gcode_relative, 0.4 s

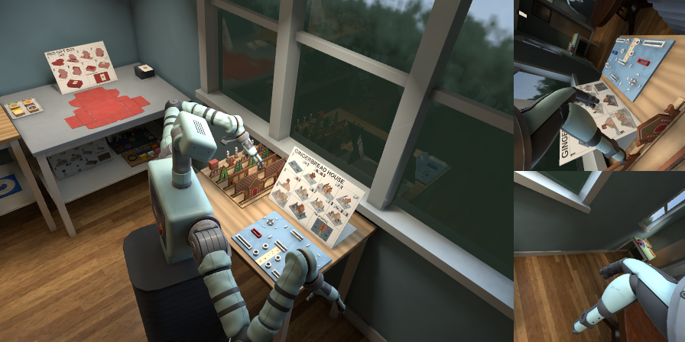R 306 -516 278, -1 0 -100, 70 -71 0, 81, tips 13 -10 103, 18 89 104, 3 90 105. L 415 244 250, 33 9 -94, -27 96 0, 81, tips 13 10 103, 18 -89 104, 3 -90 105. Base. Camera -182 -951 1297, 35 68 -64, 91 -42 5

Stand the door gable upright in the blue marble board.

T2 G91 G1 X-1.1 Y0.1 Z-18.7 A0.0 B0.0 C0.0 S65.0
T2 M100 (thumb) 0.0 -11.5 1.2
T2 M100 (index) 0.0 12.2 1.2
T2 M100 (middle) 0.0 12.8 0.0
